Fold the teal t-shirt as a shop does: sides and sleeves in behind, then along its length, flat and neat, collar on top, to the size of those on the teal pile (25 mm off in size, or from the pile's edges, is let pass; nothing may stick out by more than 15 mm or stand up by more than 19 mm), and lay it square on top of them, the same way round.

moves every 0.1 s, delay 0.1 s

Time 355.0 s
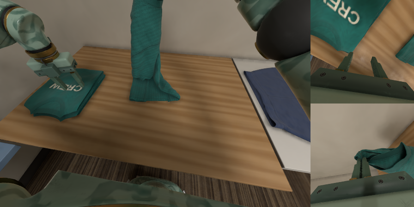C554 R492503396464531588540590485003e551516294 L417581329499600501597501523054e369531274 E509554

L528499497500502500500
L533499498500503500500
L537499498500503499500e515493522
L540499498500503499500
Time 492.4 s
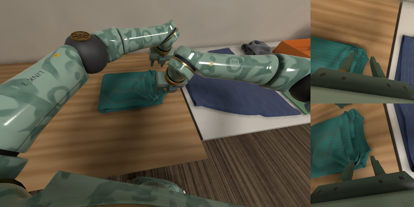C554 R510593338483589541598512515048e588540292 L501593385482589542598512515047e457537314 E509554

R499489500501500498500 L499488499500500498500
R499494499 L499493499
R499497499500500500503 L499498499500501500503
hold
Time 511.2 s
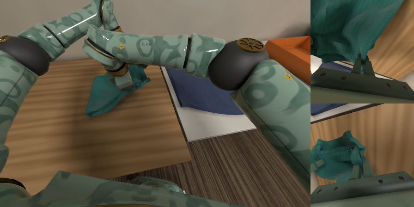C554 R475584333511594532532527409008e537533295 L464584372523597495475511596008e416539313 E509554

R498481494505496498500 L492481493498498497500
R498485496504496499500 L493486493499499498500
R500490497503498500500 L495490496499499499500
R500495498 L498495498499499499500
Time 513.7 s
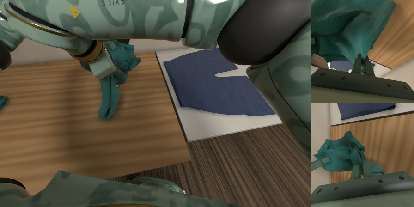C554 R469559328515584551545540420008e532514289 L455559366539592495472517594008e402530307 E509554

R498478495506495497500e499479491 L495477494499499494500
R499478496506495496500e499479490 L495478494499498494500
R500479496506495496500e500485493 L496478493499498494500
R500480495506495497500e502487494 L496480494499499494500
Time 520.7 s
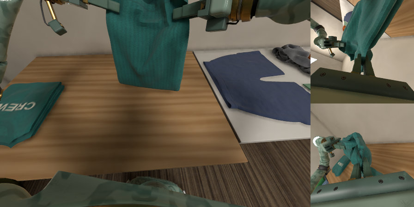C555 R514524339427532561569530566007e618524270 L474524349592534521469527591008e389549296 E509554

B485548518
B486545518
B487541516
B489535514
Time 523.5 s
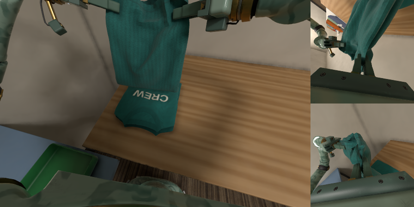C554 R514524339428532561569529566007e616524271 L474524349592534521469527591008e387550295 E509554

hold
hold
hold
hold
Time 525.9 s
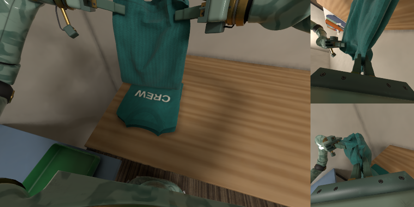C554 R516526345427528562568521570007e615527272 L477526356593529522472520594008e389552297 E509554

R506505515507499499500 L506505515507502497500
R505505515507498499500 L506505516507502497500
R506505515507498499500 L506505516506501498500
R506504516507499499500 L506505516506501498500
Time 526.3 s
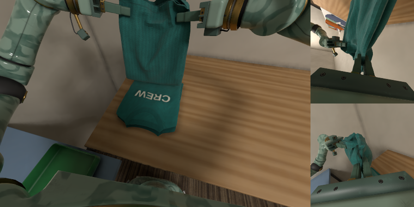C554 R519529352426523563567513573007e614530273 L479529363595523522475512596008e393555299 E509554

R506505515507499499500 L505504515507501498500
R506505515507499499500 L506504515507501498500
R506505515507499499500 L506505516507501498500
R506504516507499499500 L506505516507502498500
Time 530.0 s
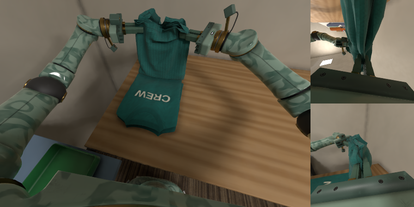C554 R526548370419505558554470579007e605561277 L487548381599505511491470595008e414564308 E509554

R497513488504497498500 L497513488505503500500
R497513487504496498500 L497512487504504500500
R497512486503496498500 L497512486504504500500
R497512485503496499500 L496513486504504500500
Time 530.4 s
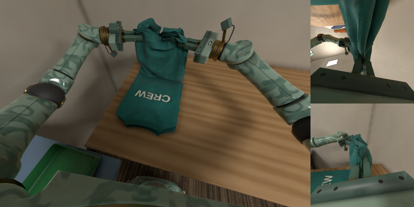C554 R525554365416504554549464579007e605567274 L485554376600504506495464593008e411568305 E509554

R496511485504496499500 L496512485504504500500
R496512485504496498500 L497512485504504500500
R496512485503496498500 L496512485504504500500
R496512485503496498500 L496511484504504500500
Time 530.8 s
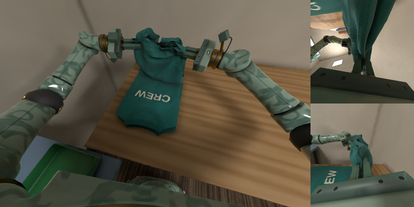C554 R524560359413504549544459580007e606571271 L484560370600504501500459591008e408572302 E509554

R496512485504496498500 L496512484504504500500
R496511484504496498500 L497511485504504500500
R497511484503496498500 L496512485504504500500
R497510485503496497500 L496511484505504501500
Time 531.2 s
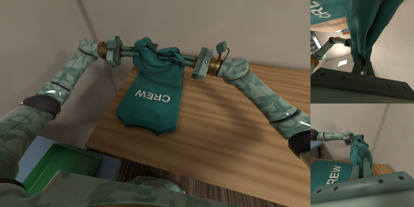C554 R522565353411504545538454580007e606575267 L482565363600504496505454589008e405575298 E509554

R496511485504496497500 L496511484505504501500
R496511485504496497500 L497511485505504500500
R496511486504496497500 L497511486505505500500
R497511486504495497500 L497510486505505501500
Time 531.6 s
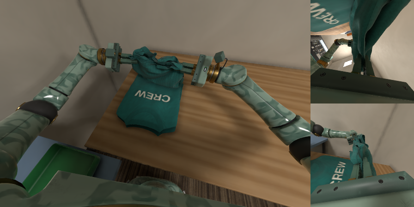C554 R520570347409506540532448579007e607578264 L481570357599505491510448585008e402577295 E509554

R497510486504495497500 L496510487505504501500
R497510487505495497500 L496510487505504501500
R496511487505495496500 L497511487506505501500
R497510487505496496500 L497510487506505501500
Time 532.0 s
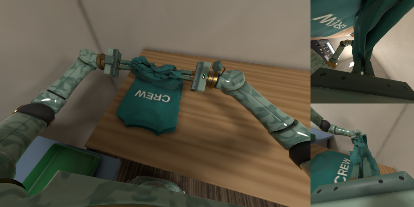C554 R519575341406507534524442578007e607580262 L479575352599507485517442580008e400579293 E509554

R497510487505495496500 L497510487506505501500
R497510487505495496500 L497510487507505501500
R496510487505495496500 L497510487507505501500
R497510487506495496500 L497510487507505502500
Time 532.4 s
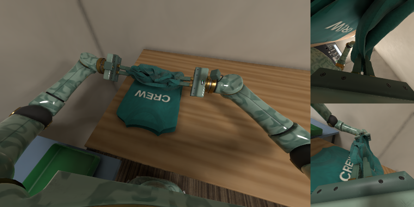C554 R518580336405511528515435575007e608581260 L478580346597510478523435572008e399579291 E509554

R497509487506495495500 L497509487507506502500
R497509487506495495500 L497509488508506501500
R497510488506495495500 L497510488508505501500
R497510487506494494500 L497510487508505502500
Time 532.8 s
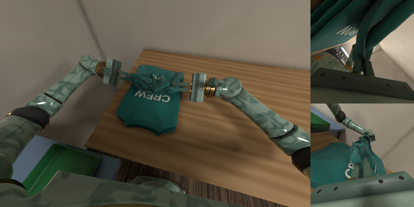C554 R516584331404515523505428569007e609582259 L476584341595515472530428563008e397579290 E509554

R497509487506494494500 L497509487508505503500
R497509488506495494500 L497509487508505502500
R497509488506495494500 L497509488508505502500
R497508488506495494500 L497509488509505503500
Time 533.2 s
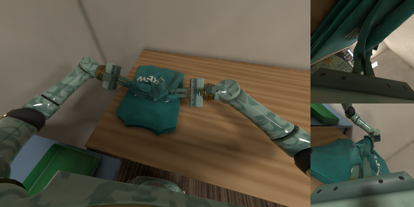C554 R515588326404522517493423563007e609581258 L475588336592521468536422552008e394579288 E509554

R497508488506495494500 L497508489509505503500
R497507489506496494500 L497507489508505502500
R498506491505496494500 L498506491507504502500e497502496
R498505492505496495500e504493502 L498505492506503502500
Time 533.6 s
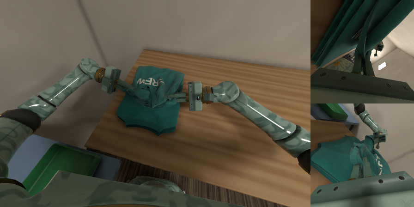C554 R514592321405529513482418555007e611580258 L474592332589529464542418539008e392578287 E509554

R498504493504497496500 L498504493505503502500
R498503494503498497500 L498503494504503502500
R499503495502498497500 L499503495504502501500
R500502497502499498500 L500502496503501501500
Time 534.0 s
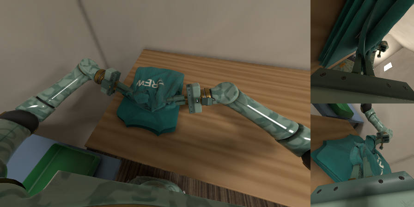C554 R513594319406534511476417550007e612578259 L473594329587533463546417532007e391578286 E509554

R500501498
hold
hold
hold
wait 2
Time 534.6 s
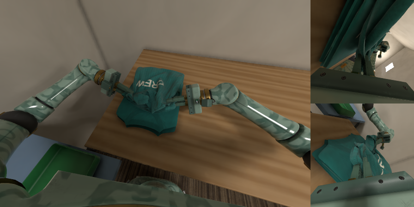C554 R513594318407535511475417549007e612578259 L473594328586535464546417530007e391578285 E509554

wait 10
R500499499501499499500
R500500498 L499500500501500500500
L498500500
R501500498501500499500 L497500499501500500500
R502500497502499499500 L497500499502501500500
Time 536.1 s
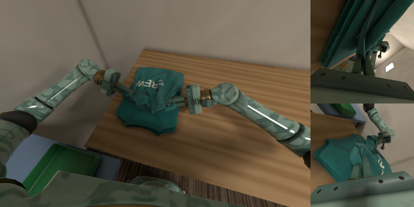C554 R513594318407535510474417548007e612578259 L473594329586535464546416530007e390578285 E509554

R503500497 L497501498
R503500497 L497501498
R502501497501500499500 L497500499501500500500
R502501497 L497500499502501500500
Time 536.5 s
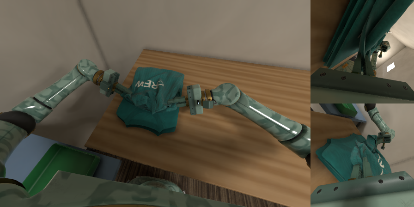C554 R514595317407536510473416547007e613577258 L471595328586535464546416528007e389577284 E509554

R502501497501499499500 L497501498502501500500
R502500497501499499500 L497501498
R502500498502499499500 L497500499501500501500
R503500498 L497500499502500501500
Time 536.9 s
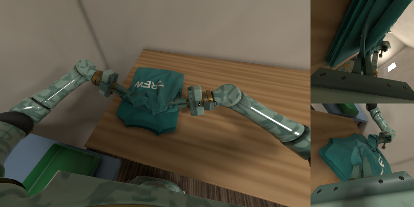C554 R515595316408537510471416546007e614577257 L470595328586536464546415526007e389577284 E509554

R503501497501500499500 L497500499
R502501497501500499500 L496501498502501500500
R502500497 L496500498
R502500497501499499500 L497500499
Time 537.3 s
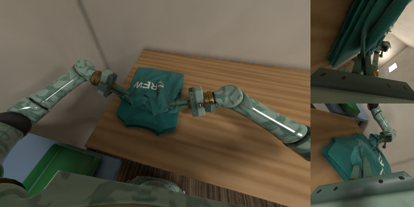C554 R516596315408538511470415544007e615576256 L469596328586538465547415524008e388577283 E509554

R503500497 L497500499502501500500
R503501497501499499500 L497501499
R503501497502500499500 L496501498502500501500
R503501497502500499500 L496500499
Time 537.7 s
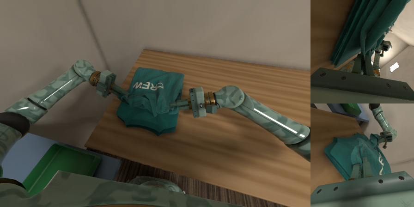C554 R517596314408539510469415543007e615576255 L468596327585538465547415522008e387576283 E509554

R500499500500500500500 L501498500500500500500
hold
R500499501
hold
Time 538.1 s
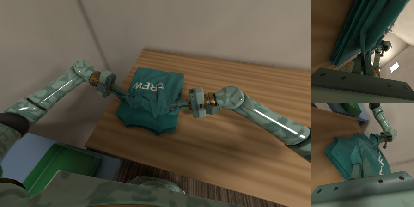C554 R517596314408539511469415542007e615576255 L468596327585538465547415522008e387576283 E509554

hold
hold
R500500499502499498500 L499500500502501501500
R500500498502499497500 L499501498503501502500
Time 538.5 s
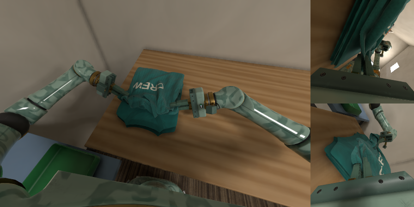C554 R517596314408539511469415542007e615576255 L468596327585538465547415522008e387576283 E509554

R500501497503499496500 L499502496504501502500
R500503495504499496500 L498503496505501501500
R500503495504498496500 L498503495506501501500
R499503495504498496500 L498503495506502502500
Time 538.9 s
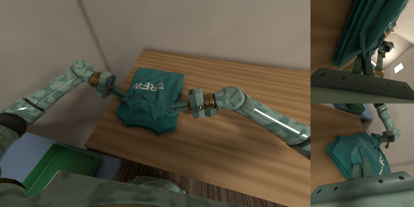C554 R516597313410543512464415537007e616575256 L468597326584542466549414516008e386576282 E509554

R499503494505498496500 L498503495507502502500
R499503494505499495500 L498503495507501502500
R499503494505499495500 L498503494506501502500
R499503494505498495500 L498503494506501502500
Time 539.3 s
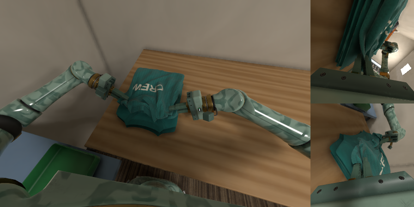C554 R516599311413548513458415531007e617574256 L467599324582548469552415507008e384575280 E509554

R500504494504498495500 L499504495506502502500
R499503494504499495500 L499504495507501502500
R499503495505499496500 L498503495506501502500
R499503495504499496500 L498503495505501502500
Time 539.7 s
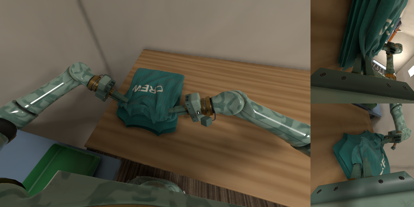C554 R515600309416552515452416524007e617573256 L467601322581552472554416498008e382574278 E509554

R500503495503499496500 L499503496504501501500
R500502496502499497500 L499502497504501501500
hold
hold
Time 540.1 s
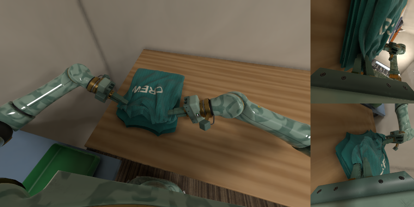C554 R515601308418555516448417520007e618572256 L467601321580555474555417493008e380574276 E509554

L499500499
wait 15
R500500498500500500500 L499499497500500500500
R500500497 L499499496
R500500496501500500500 L498500496501500499500
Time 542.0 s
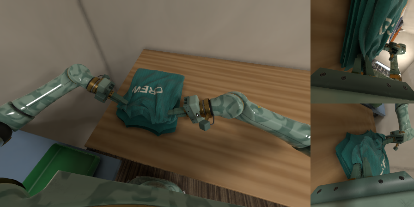C554 R515601308418555517448417520007e617572256 L466602320580555474555417493008e380574276 E509554

R500500496502500500500 L498500497
R500500496502500500500 L499500497502500499500
R500500496502500500500 L499499497
R500500497502500500500 L499500497502500499500
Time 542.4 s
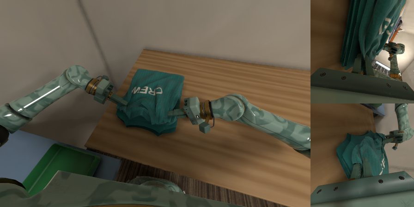C554 R515602307418554518449416519007e618573255 L466602319581554476553416492008e379574274 E509554

R500499498 L499500498
R500499498
R501500498501499500500 L499499499500500500500
L498499499
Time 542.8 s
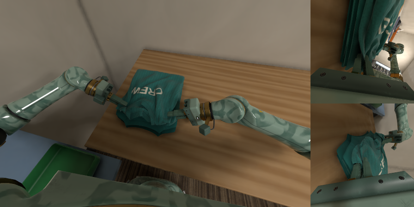C554 R514601306418553519449416517007e618573254 L466602319581553477552415490008e378574273 E509554

R502500499500500500500 L498499499500500499500
L498500500
R502500498500500501500 L497500500
R503500498 L497500500
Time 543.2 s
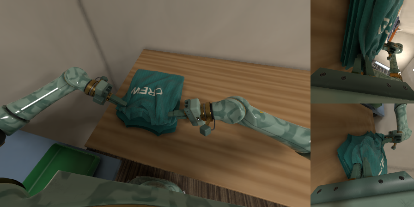C554 R515602306417553520450415517007e619573254 L466602319582552477551415491008e378574273 E509554

R504500498 L496499500
R505499498 L495499500500500499500
R505499498 L495500500
R505499498500500500500 L494500501
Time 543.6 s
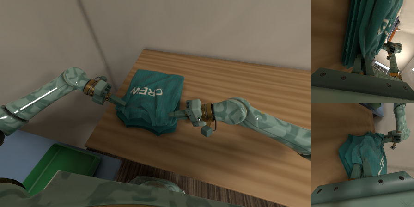C554 R516602306417552520451415516007e619573252 L464601319583551477551414491008e378573272 E509554

R506500498 L493499502
R499500500 L501499499
hold
L500500500
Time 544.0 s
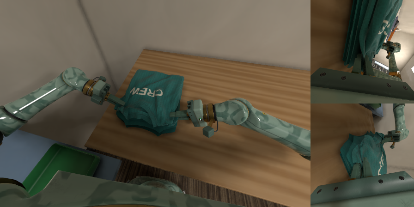C554 R516602306416551520451414516007e620573252 L464601319583551476550414491008e378573272 E509554

hold
hold
hold
R500499500 L500499500
hold
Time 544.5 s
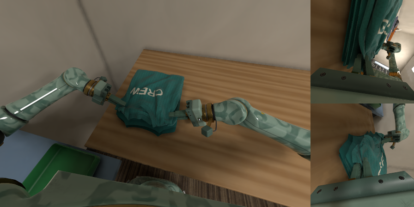C554 R516602306417551520451414516007e619573252 L465602319583551477550414491008e378573272 E509554

R501500499
R501500499500500500500
R501500499500500500509 L499500499500500500508
hold
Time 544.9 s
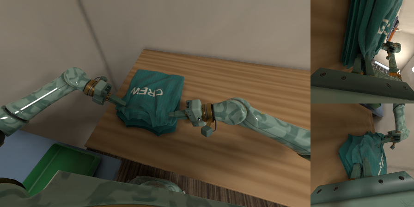C554 R515602306416551520452414516007e619573252 L465601319583551477550414491008e378573273 E509554

hold
hold
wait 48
R500499499500500500497 L500500500500500500497
L500500500500500500496
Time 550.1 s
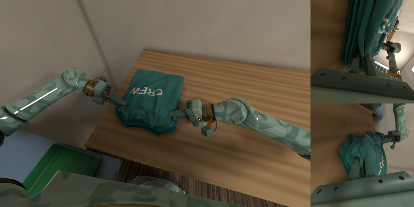C554 R516602306417551520451414516016e619573252 L465601319583551477550414491016e378573272 E509554

R500499500500500500497
L499499499500500500497
R500500500500500500497
hold
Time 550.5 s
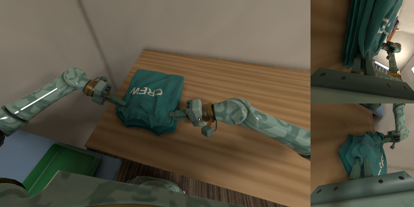C554 R516602306417551520451414517011e619573252 L465602319583551477550414491010e378573272 E509554

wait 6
R500499499
R501499499 L499500500
R502499498 L499500501500501501500
R503499498
